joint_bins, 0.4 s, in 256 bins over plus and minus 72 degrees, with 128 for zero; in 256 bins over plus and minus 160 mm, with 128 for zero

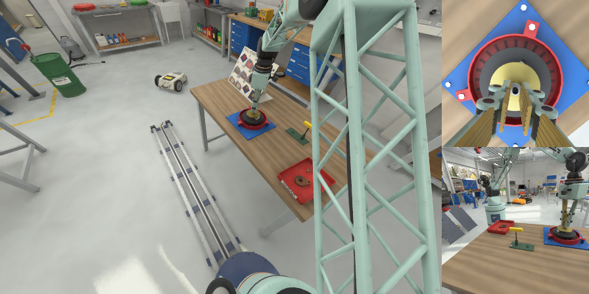R joints -33 50 76 0 55 -70, 814 506 112, 0 0 -100, -98 -22 0, 15. Torso joints 153. Base. Camera 43 252 696, 52 34 -78, 55 -83 0

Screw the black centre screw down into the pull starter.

128 128 128 128 128 64 23 128 128 128 128
